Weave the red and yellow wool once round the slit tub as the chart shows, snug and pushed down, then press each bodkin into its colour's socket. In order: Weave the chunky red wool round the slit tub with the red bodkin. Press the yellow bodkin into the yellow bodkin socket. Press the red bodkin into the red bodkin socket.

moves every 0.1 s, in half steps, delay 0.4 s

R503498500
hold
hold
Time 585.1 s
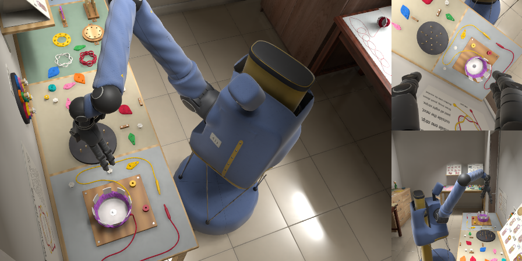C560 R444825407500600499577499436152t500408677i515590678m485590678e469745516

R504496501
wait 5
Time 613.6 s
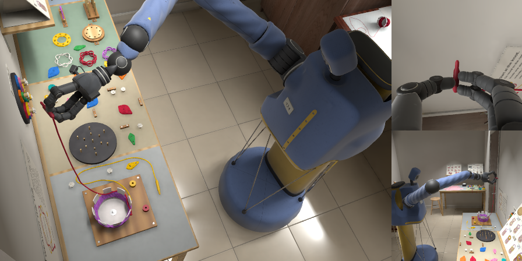C560 R419760399427515434511599510004t500485659i515512660m485512660e518751558

R562502416500500498500
R568500432503500497500
R568498459503498497500
R565494485502498499500
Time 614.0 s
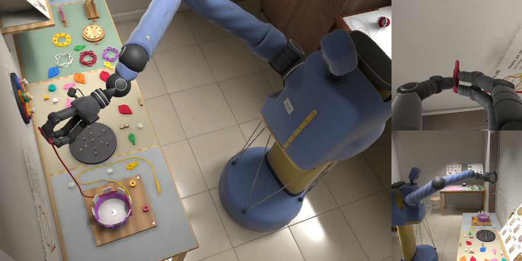C560 R425762377428517433512599511004t500485659i515512660m485512660e516747540

R567490521503498497500e512484526
R569490544505496497500e517484549
R566504549505496495500e511494554
R561524538505496495500e504502542
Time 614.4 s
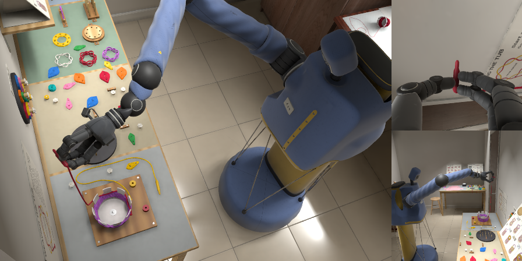C560 R439763365429519432514598513004t500485659i515512660m485512660e517744534

R552538513505496495500
R544540497
R527526492503498497500
hold
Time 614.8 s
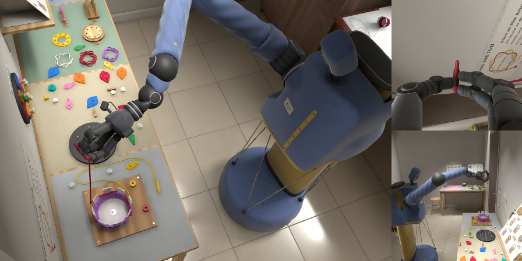C560 R453763374431522431516598516004t500485659i515512660m485512660e520741544

hold
hold
hold
R504498499
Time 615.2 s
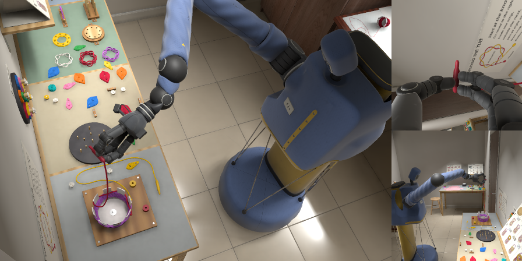C560 R460771374433525430518597518004t500485659i515512660m485512660e520742544

hold
R504498499
hold
hold
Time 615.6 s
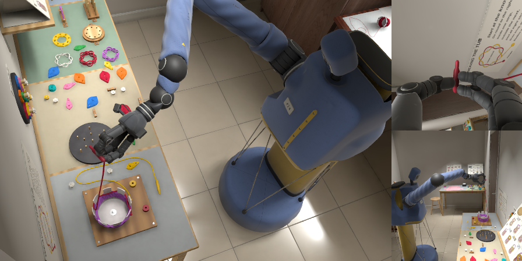C560 R460770374433526430518597518004t500485659i515512660m485512660e520742544

hold
R517514482
R530528460502498499500
R526530436505498497500e494500441
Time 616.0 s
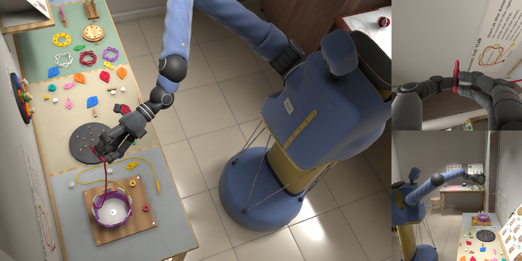C560 R460771374433526430518597518004t500485659i515512660m485512660e520742544

R513520425505498497500e495498429
R490512423503498497500e493504428
R466502430503498497500
R443498447503496497500
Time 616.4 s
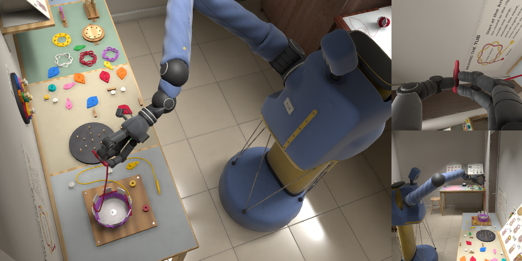C560 R463775369434527430519596520004t500485659i515512660m485512660e519742536

R428492466502496499500
R416488491502498499500e488520483
R407490510502498499500e489520495
R406494520502498499500e485526501
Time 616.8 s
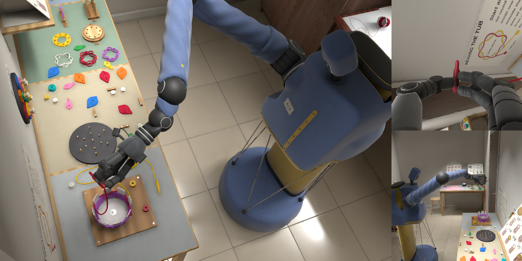C560 R459778353436531430521595523004t500485659i515512660m485512660e518743522

R413504520502498499500e484530498
R437514503502498499500e487528486
R467526482502498499500e488528472
R498536456502498499500e490526456
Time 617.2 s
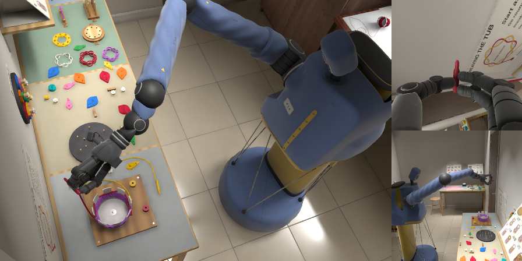C560 R439777351438534430522594526003t500485659i515512660m485512660e516746519

R522544444502498499500e492522449
R545540445502498499500e497516456
R564530456502498499500e502506467
R582518477503498497500
